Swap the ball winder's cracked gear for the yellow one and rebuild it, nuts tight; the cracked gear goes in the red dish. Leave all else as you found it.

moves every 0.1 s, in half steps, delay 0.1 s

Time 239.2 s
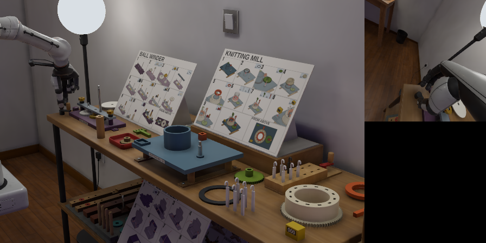C517 R365644801500600500487500599034t522539677i534594678m509594678r486557593l470555584e336548679

hold
R498510494t500504500i500496500m500496500
R497522490500502500500t500505499i500497499m500497499r500500499l500500499
R498530492t500501500i500498500m500498500r500500501l500501500
R497526497t500503499i500498499m500498499r500499500
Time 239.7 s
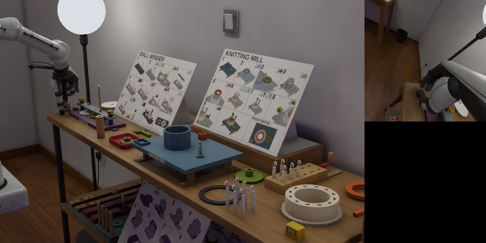C517 R365649800500600500488500599027t522542676i534591678m509591677r486557593l470555584e336548679

R499516498t500510498i499495499m500495499r500500497l500501498
Rt500501500i500499500m500499500r499500500l500499500
Rt500506499i499497500m500497499r500501498l500500498
R499498498t499496502i501501501m500500501r500500502l501499502
Rt500500501i500497501m500497501
Rt500500501i501497500m500497501
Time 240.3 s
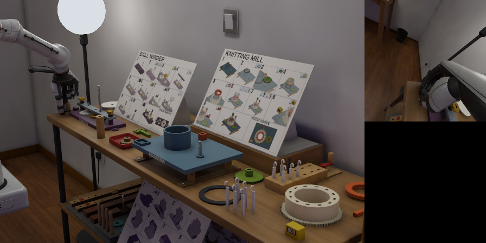C517 R365651800500600499488501599020t522547676i533588678m509588677r486557593l470555584e337548680

Rt500504500i500495500m500496500
Rt500504500i500494500m500495500
Rt500499500m500495500
Rt500504499i499498499m500498499l500500499
Rt501513496i499496498m500496497r500501497l500501497
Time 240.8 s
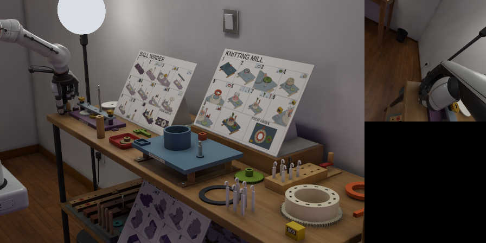C517 R365651800500600500488500599015t521546677i534582679m509582678r486557594l470555585e337548680

Rt502523493i498493497m500494496r500500496l501500496
Rt502523493i498491497m500492496r500500496l501501496
Ri498490496m499490496r500500496l501501496
Ri498489496r500500496l501501496
Rr500501496
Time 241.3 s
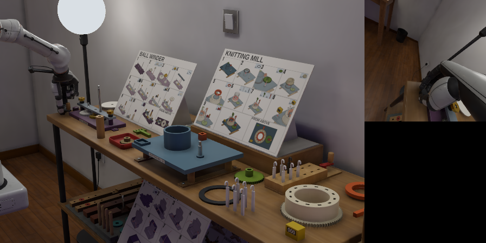C517 R365651800500600499488501599011t522550676i533583678m509583677r486557588l470556579e337548680

Rm500490496r500501496l500501497
Rr499501496l500501497
R499496498
R501486496r499501497l500501497
R502474493502504499500
